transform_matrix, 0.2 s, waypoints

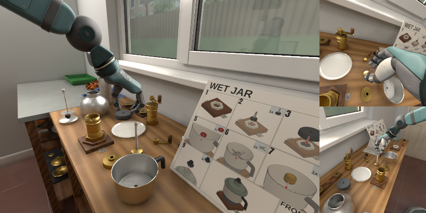R 633 -53 959, 1 31 -95, 83 -53 -17, 29, tips 15 25 124, 24 69 125, 6 68 125. Base. Camera 398 -480 1152, 62 70 -36, 75 -66 2
matrix: 0.556 0.831 0.006 0.633 0.790 -0.530 0.308 -0.053 0.259 -0.166 -0.952 0.959; gripper: 0.029; thumb: 0.015 0.025 0.124; index: 0.024 0.069 0.125; middle: 0.006 0.068 0.125
base: 0.000 0.000 0.000

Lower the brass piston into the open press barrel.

matrix: 0.453 0.888 0.071 0.647 0.863 -0.458 0.216 -0.078 0.224 -0.036 -0.974 0.949; gripper: 0.025; thumb: 0.015 0.026 0.124; index: 0.024 0.066 0.125
